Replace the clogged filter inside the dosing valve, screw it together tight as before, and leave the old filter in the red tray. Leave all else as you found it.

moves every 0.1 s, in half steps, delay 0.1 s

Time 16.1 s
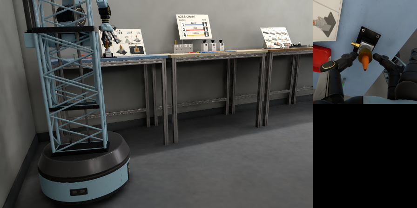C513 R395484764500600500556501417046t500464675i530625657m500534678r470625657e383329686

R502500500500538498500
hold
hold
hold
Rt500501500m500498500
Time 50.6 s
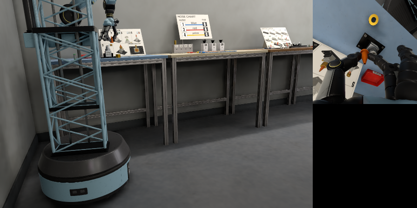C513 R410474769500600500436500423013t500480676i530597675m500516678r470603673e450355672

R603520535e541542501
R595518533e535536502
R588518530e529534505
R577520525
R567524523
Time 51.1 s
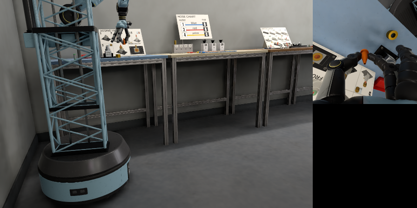C513 R434479776499600500436499423013t500480676i530595676m500516678r470608670e459366672

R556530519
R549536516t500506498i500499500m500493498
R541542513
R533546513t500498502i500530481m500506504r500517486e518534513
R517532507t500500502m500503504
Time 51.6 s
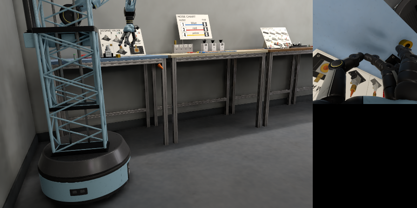C513 R446489780500600500436499423000t500486674i530600674m500506675r470610669e464374676

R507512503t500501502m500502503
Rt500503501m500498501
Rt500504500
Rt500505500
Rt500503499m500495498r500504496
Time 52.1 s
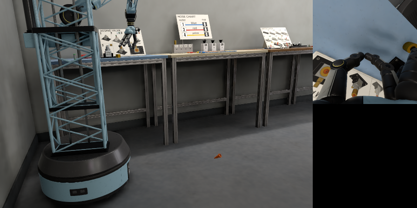C513 R447490781500600500436500423000t500488676i530624657m500508678r470620661e464375676

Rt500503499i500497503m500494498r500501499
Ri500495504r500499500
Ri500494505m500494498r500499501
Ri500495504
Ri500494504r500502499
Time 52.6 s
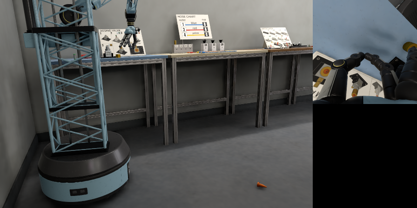C513 R447490781500600500436500423000t500488676i530619662m500507678r470616664e464375676

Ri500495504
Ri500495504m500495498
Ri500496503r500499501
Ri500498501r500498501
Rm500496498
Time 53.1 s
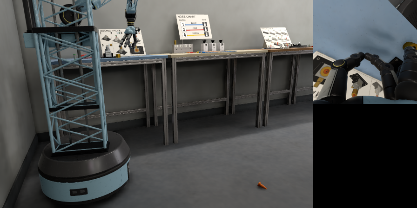C513 R447490781500600500436500423000t500488676i530612667m500507678r470617664e464375676

Ri500499500r500499500
Rt500502498r500497502
Ri500499501r500496503 B500500496
B499500490
Rt500502499 B498500482
B497500475
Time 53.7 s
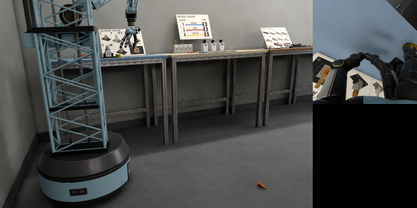C513 R450490779500600500434500425000t500487675i530611668m500507678r470611668e466375673

R502500500 B497500467
B497500460
R502500498 B496500453
B495500447
R502498498t500502499 B494500442
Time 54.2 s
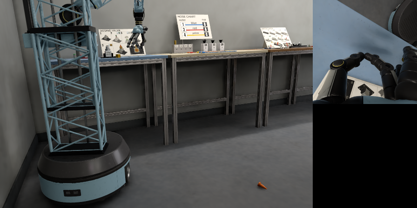C513 R471491765500600500425500434000t500487675i530611668m500507678r470611668e473375656

B494500437
B494500432
B493500427
Rm500497499 B493501423
R500500498 B492501420
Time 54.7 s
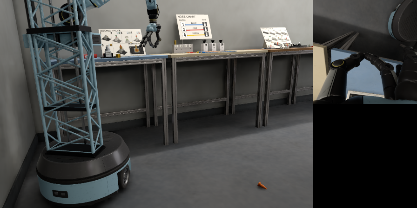C513 R500490737500600500412500452000t500487675i530611668m500507678r470611668e478375633

B492501419
B492501418
B493501417
B492501417
B492501418
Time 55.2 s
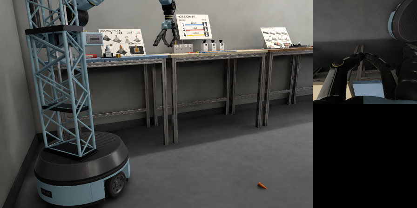C513 R530491684500600500402500482000t500487675i530611668m500507678r470611668e476375589

B492501419
B493501421
B493501424
B493501427
B494501431
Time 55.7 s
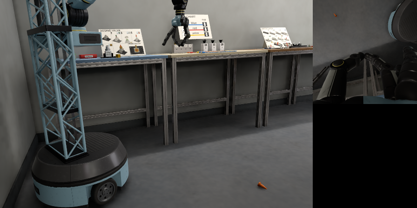C513 R542491632500600500401500511000t500487675i530611668m500507678r470611668e463375557

B494501436
B495501441
B495501447
R500500502 B496500453
B496500460
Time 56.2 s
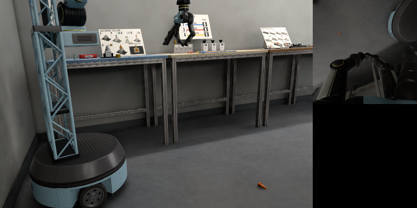C513 R541491591500600500405500532000t500487675i530611668m500507678r470611668e448375536

B497500466
R500498502 B498500473
B498500481
B499500488
R498500502
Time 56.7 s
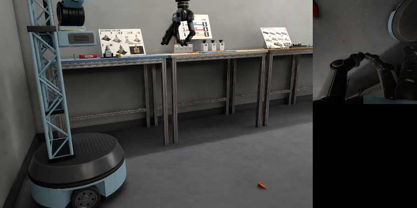C513 R537490573500600500409500541000t500487675i530611668m500507678r470611668e441375528

B505500498
B512500497
B520500494
B527500491
B534500488
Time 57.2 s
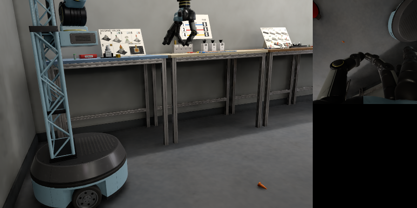C513 R542490574500600500409500542000t500487675i530611668m500507678r470611668e447375530

B541500485
B548499484
B554499483
B559499482
B564499481
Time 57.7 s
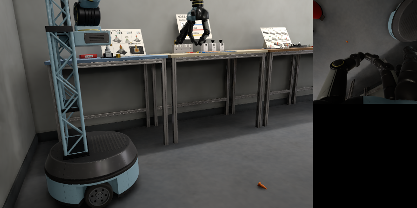C513 R559490572500600500412500547000t500487675i530611668m500507678r470611668e461375533

B568499480
B571499479
B573499478
R500500498 B575498477
B576498477
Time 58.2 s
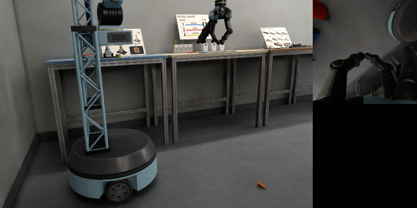C513 R593490570500600500416500553000t500487675i530611668m500507678r470611668e495375539

B576498478
B575499479
B573499479
B571498479
B568498479
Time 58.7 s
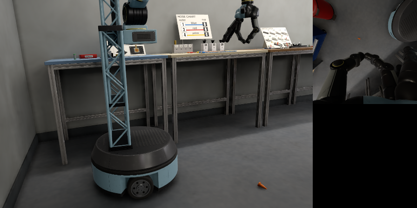C513 R626490564500600500420500560000t500487675i530611668m500507678r470611668e525375542

B564499482
R501500504 B559499484
R500498502 B554499484
B548499485
B541499488
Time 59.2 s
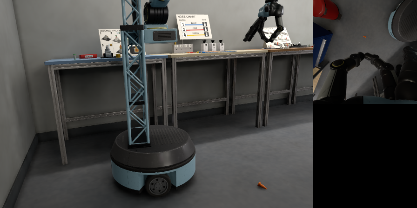C513 R652490558500600500424500565000t500487675i530611668m500507678r470611668e549375542

B535499490
B528500493
B520500496
B512500497
hold
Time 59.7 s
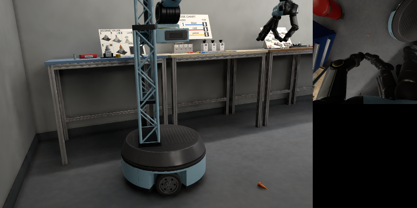C513 R664490555500600500426500568000t500487675i530611668m500507678r470611668e559375542

hold
hold
hold
Rt500501499
R500502500
R500508500e500508500
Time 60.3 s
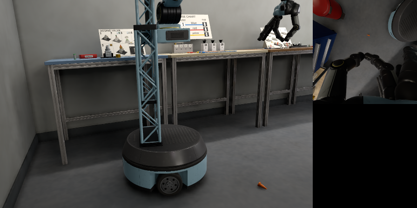C513 R665490554500600500426500568000t500487675i530611668m500507678r470611668e559375542

R500516500t500502499e500518500
R500526500e500526500
R500532500e500534500
R500540500e500540500
R500548500e502544500
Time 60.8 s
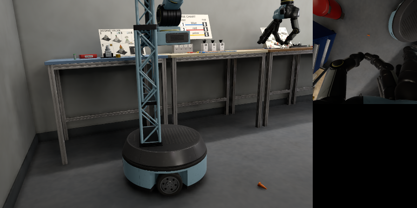C513 R665497554500600500426500568000t500486675i530611668m500507678r470611668e559382542

R500552500e504546499
R500550502e502546500
R498544502e500544500
R498540500e498542500
R500542500e500542500
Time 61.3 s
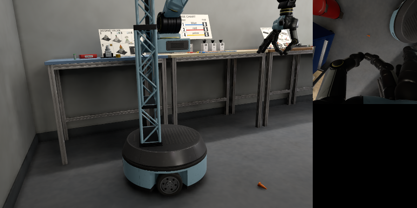C513 R665508554500600500426500568000t500486675i530611668m500507678r470611668e560392541

R500544500e500544500
R500544500e500544500
R500542500t500503499e500544500
R500540500e500542500
R500542500e500542500
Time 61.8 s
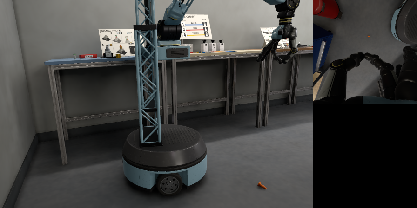C513 R665521554500600500426500568000t500487675i530611668m500507678r470611668e560405541

R500542500e500542500
R500542500e500542500
R500540502e500542500
R500540500e498542500
R500542500e500544500
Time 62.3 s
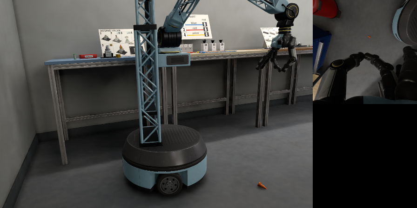C513 R665530554500600500426500568000t500487675i530611668m500507678r470611668e560414541

R500544500e500544500
R500542500e500542500
R500544500e500542500
R498540500e500542500
R500540500e500542500
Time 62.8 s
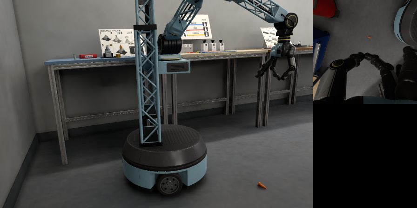C513 R665542554500600500426500568000t500487675i530611668m500507678r470611668e560425541

R500540500e500540500
R500540500e500540500
R500542500e500542500
R500540500t500502499e500542500
R500542502e500542500
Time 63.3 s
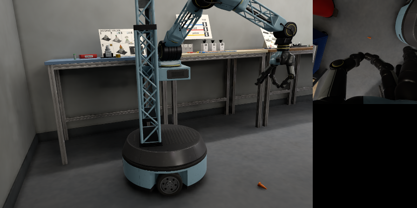C513 R665553554500600500426500568000t500487675i530611668m500507678r470611668e560438541

R500540502e500540500
R500540500e500540500
R500536500e498538500
R498528500e496536503
R500520500e496526503
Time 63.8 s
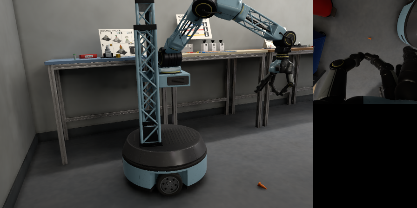C513 R665563554500600500426500568000t500487675i530611668m500507678r470611668e560448542

R500510500e498514500
hold
hold
hold
hold
hold
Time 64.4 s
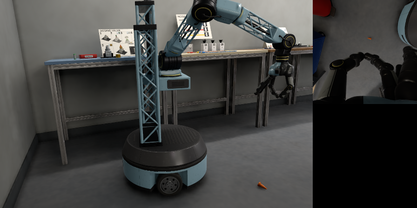C513 R665565554500600500426500568000t500487675i530611668m500507678r470611668e559450542

R500504500
R500512500e500512500
R500526500e500526500
R500540500e500538500
R500550500e502544500
R500552500e502548500
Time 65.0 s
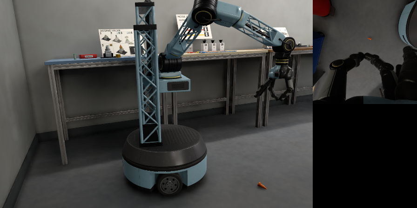C513 R665570554500600500426500568000t500487675i530611668m500507678r470611668e560455542

R500550500e502548500
R500544500e500544500
R500544500e500542500
R500540500e498542500
R500542500e500544500
